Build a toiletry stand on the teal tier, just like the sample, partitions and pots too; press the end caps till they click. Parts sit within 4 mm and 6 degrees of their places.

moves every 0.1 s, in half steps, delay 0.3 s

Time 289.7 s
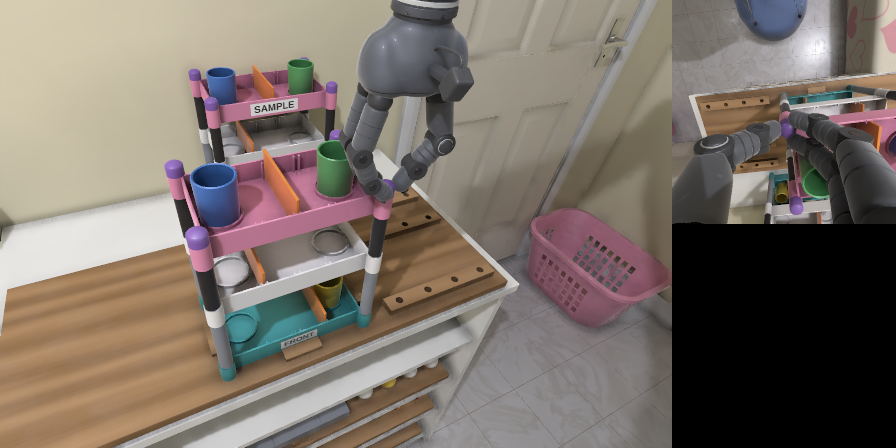C541 R522567350498600497404497474006t500486676i515514677m485515678e629461375

R501520498t500527486i500480491m500478490
hold
hold
R499512497
R499504497499500497500
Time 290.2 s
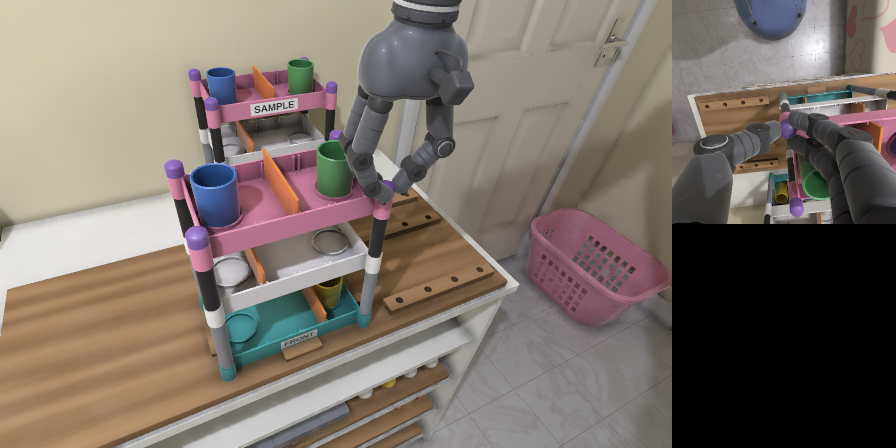C541 R522568350497600498404496473005t500486676i515514677m485514677e629461375

R500498496
R502494496
R502492496
Rt500524487i500481492m500479491
Rt500519491i500486494m500483493
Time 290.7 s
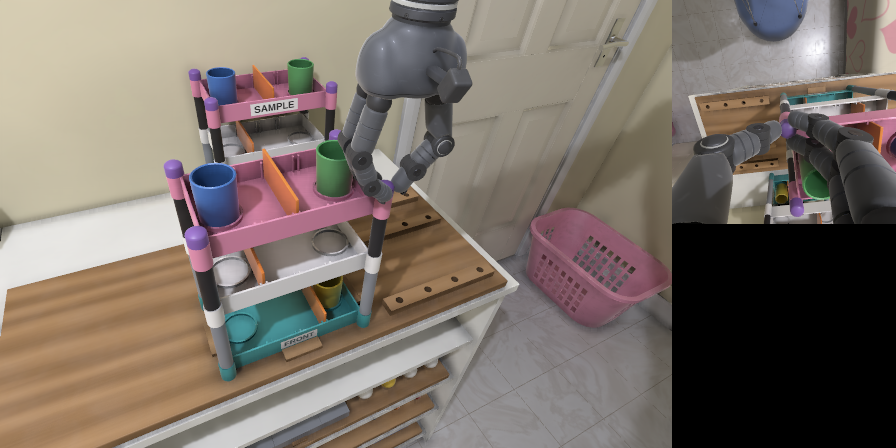C541 R522568350498600497404497474006t500486676i515514677m485515677e629461375

hold
Rt500514494i500489496m500487496
R500498496t500505498i500496499m500495499
R500500496t500499500i500501500m500501500
Rt500498500i500502500m500502500
Rt500497499i500503499m500503499
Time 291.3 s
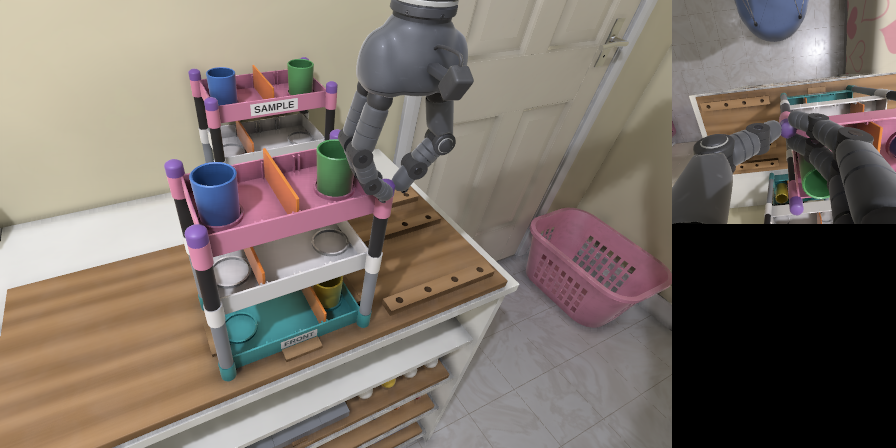C541 R522567350498600497404497474007t500486676i515514678m485515678e629461375

R501496498t500497499i500504499m500504499
Rt500488500i500513500m500513500
Rt500480501i500524500m500523500
R500496496t500474501i500528500m500526500
R500494496i500519500m500518500
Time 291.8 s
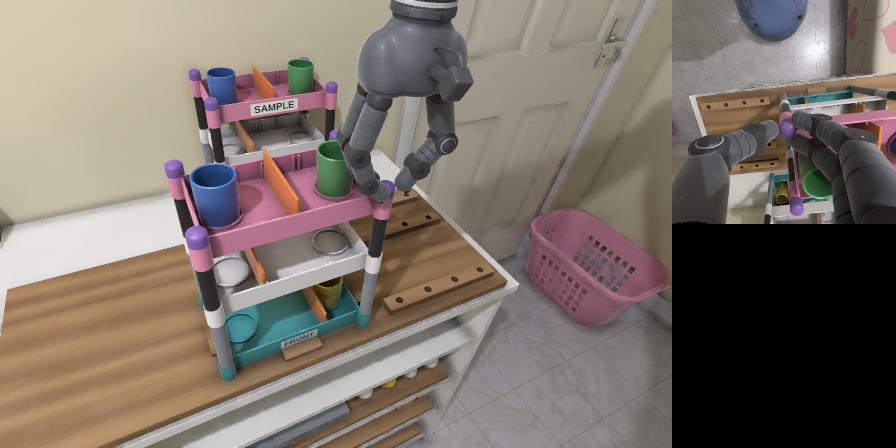C541 R522567350498600497404497473014t500482676i515518677m485518678e629461375

R499490497t500489500i500508500m500508500
R499476497e509490493
R502462496
R503458497
R509464499
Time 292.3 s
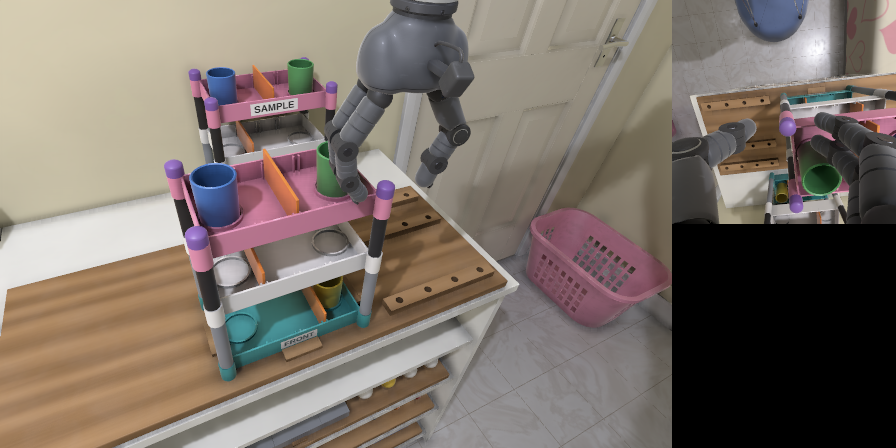C541 R522566350498600497404497473069t500454677i515545678m485545678e629461375

R523476503
R539484505
R557486508e563514500
R569486511e574518498
R579486513e581526498
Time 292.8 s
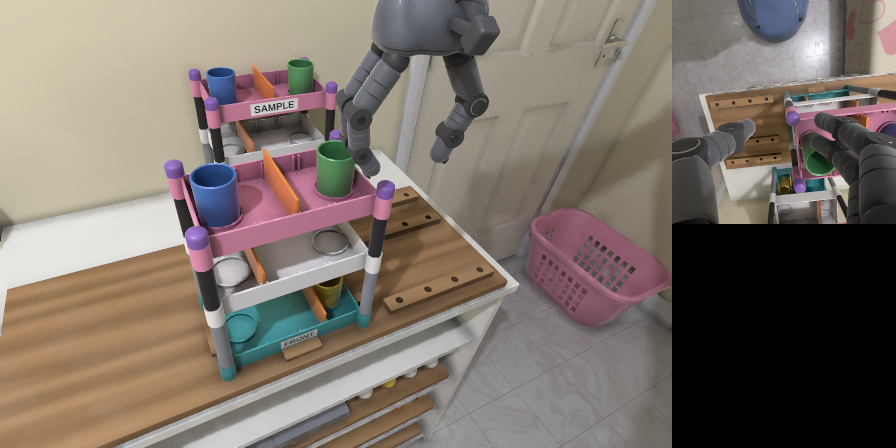C541 R526557350498600497404497473069t500453677i515545678m485545678e634458372

R579486513e582530499
R573488512e574530498
R561490510e562528497
R547492506e546524497
R535494504e535514495
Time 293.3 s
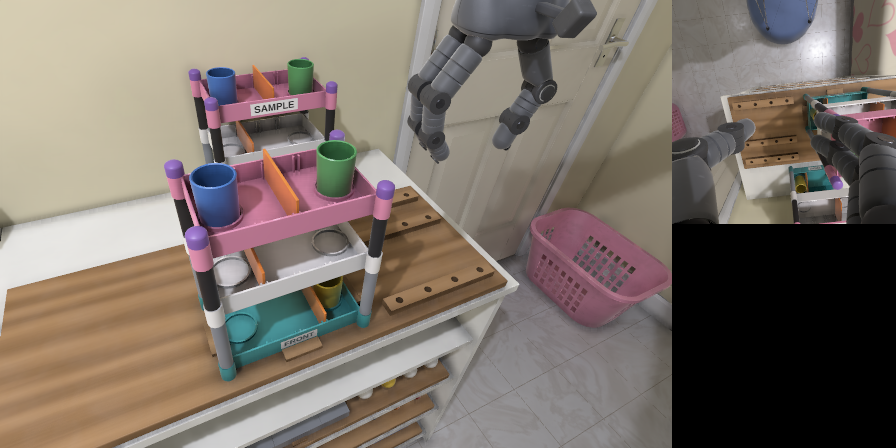C541 R546554355497600497404496473069t500453677i515545678m485545678e654463371

R519496501e521504496
Re509502499
hold
hold
hold
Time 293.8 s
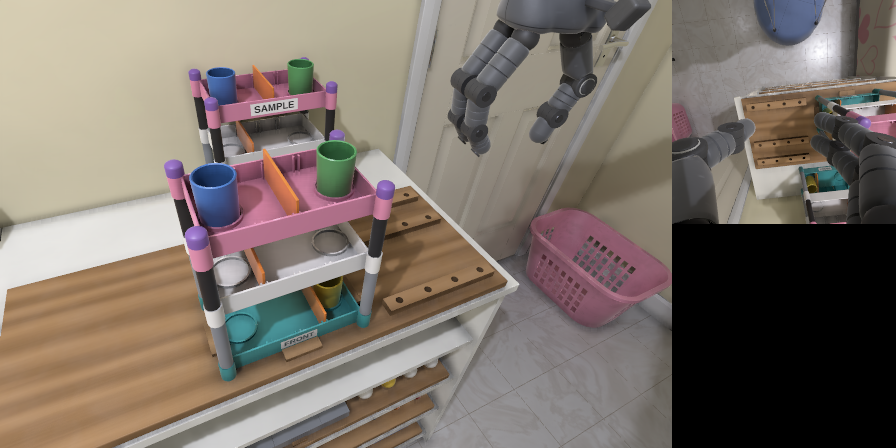C541 R556553357497600497404497473069t500453677i515545678m485545678e666467370

hold
hold
hold
hold
hold
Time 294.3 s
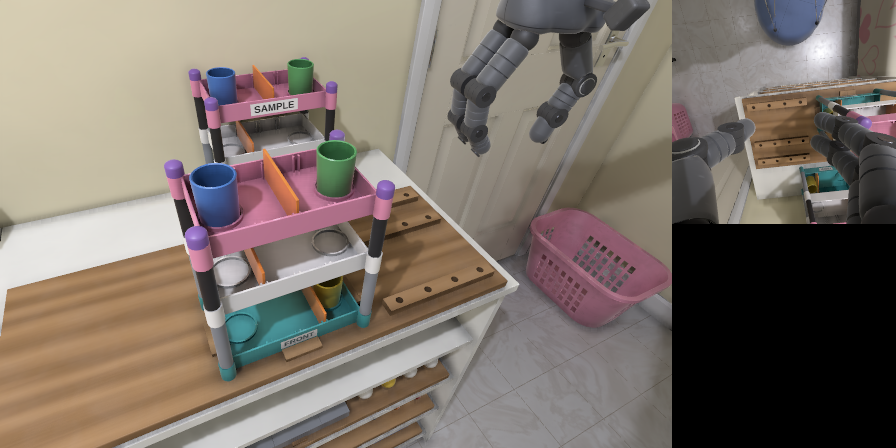C541 R556553357498600497404497473069t500453677i515545678m485545678e666467370

hold
hold
hold
hold
hold
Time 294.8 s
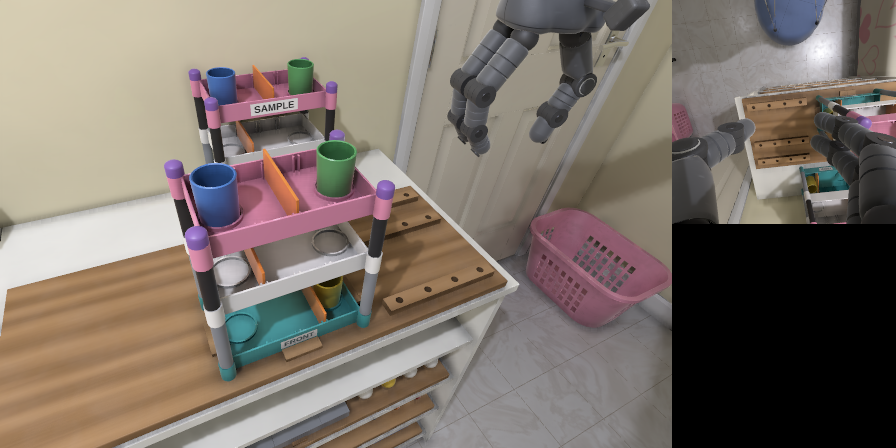C541 R556553357498600497404497473069t500453677i515545678m485545678e666467370

done
